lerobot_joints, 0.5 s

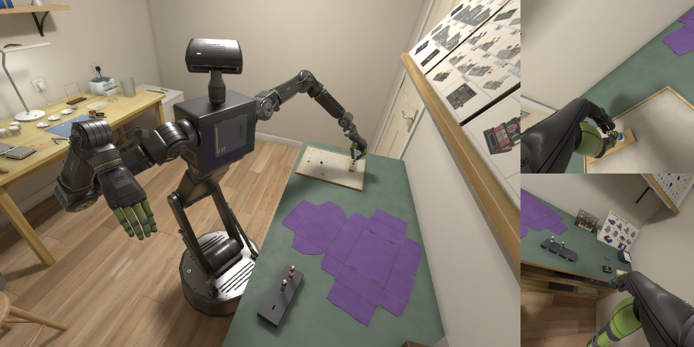R joints -26 68 82 129 93 -110 18, 255 -440 342, 0 0 -100, 100 0 0, 96, tips 15 -12 123, 21 106 124, 4 106 125, -13 107 122, -28 104 102. L joints 13 104 -51 83 100 -20 15, 361 674 98, 0 0 -100, -89 -46 0, 9, tips 15 -35 124, 24 -59 126, 6 -59 125, -10 -41 61, -21 -40 55. Torso joints 450. Base. Camera 766 -572 835, -53 60 -60, 72 69 6
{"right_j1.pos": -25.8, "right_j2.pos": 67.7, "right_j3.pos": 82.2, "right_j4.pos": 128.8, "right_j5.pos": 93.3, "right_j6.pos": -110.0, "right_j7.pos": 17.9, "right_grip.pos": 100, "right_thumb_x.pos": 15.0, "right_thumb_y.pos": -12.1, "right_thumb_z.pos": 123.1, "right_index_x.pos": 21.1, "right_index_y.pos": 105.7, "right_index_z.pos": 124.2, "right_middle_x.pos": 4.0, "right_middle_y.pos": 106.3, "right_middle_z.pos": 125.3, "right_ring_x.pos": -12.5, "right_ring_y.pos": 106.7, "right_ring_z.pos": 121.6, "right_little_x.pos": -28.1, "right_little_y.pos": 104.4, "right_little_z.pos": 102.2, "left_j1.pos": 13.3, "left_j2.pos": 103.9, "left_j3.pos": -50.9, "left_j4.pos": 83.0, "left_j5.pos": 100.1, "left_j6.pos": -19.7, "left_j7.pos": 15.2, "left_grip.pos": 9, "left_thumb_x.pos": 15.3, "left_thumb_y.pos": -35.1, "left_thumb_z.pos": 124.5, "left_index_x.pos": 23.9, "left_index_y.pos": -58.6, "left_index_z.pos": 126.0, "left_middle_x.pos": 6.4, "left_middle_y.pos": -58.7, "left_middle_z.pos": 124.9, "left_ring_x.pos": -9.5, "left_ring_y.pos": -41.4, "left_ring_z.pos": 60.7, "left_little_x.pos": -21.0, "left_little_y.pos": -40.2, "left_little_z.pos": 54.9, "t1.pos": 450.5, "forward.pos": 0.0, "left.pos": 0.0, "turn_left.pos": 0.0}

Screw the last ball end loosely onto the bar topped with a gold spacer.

{"right_j1.pos": -25.8, "right_j2.pos": 67.7, "right_j3.pos": 82.2, "right_j4.pos": 128.8, "right_j5.pos": 93.2, "right_j6.pos": -110.0, "right_j7.pos": 17.9, "right_grip.pos": 100, "right_thumb_x.pos": 14.9, "right_thumb_y.pos": -12.0, "right_thumb_z.pos": 123.1, "right_index_x.pos": 21.1, "right_index_y.pos": 105.6, "right_index_z.pos": 124.3, "right_middle_x.pos": 3.9, "right_middle_y.pos": 106.3, "right_middle_z.pos": 125.3, "right_ring_x.pos": -12.6, "right_ring_y.pos": 106.7, "right_ring_z.pos": 121.6, "right_little_x.pos": -28.2, "right_little_y.pos": 104.3, "right_little_z.pos": 102.2, "left_j1.pos": 37.2, "left_j2.pos": 96.9, "left_j3.pos": -66.2, "left_j4.pos": 68.7, "left_j5.pos": 137.7, "left_j6.pos": -37.2, "left_j7.pos": -51.9, "left_grip.pos": 0, "left_thumb_x.pos": 15.4, "left_thumb_y.pos": -44.1, "left_thumb_z.pos": 121.7, "left_index_x.pos": 23.1, "left_index_y.pos": -53.9, "left_index_z.pos": 123.9, "left_middle_x.pos": 6.0, "left_middle_y.pos": -54.9, "left_middle_z.pos": 123.3, "left_ring_x.pos": -10.5, "left_ring_y.pos": -40.8, "left_ring_z.pos": 60.6, "left_little_x.pos": -21.0, "left_little_y.pos": -40.2, "left_little_z.pos": 55.7, "t1.pos": 450.5, "forward.pos": 0.0, "left.pos": 0.0, "turn_left.pos": 0.0}
